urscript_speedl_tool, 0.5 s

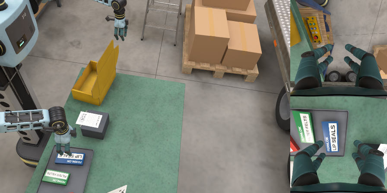R -289 1029 529, 1 100 2, 7 -2 100, 72, tips 19 -44 131, 19 44 131, -19 44 131, -19 -44 131. L -94 993 1268, 4 100 -6, 23 5 97, 29, tips 19 23 131, 19 -23 131, -19 -23 131, -19 23 130. Base. Camera 1135, 4 78 62, 100 -6 0

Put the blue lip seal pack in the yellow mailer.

speedl(in_tool([-0.004, -0.033, 0.039, 0.00, 0.01, -0.01]), a=5) # right
rq_move(88) # right
set_thumb([0.000, 0.000, 0.000]) # right
set_index([0.000, 0.000, 0.000]) # right
set_middle([0.000, 0.000, 0.000]) # right
set_ring([0.000, 0.000, 0.000]) # right
speedl(in_tool([0.000, 0.000, 0.000, 0.00, 0.00, 0.00]), a=5) # left
rq_move(203) # left
set_thumb([0.000, 0.009, 0.005]) # left
set_index([0.000, -0.014, 0.006]) # left
set_middle([0.000, -0.014, 0.006]) # left
set_ring([0.000, 0.018, 0.006]) # left
set_base([0.000, 0.000, 0.000])
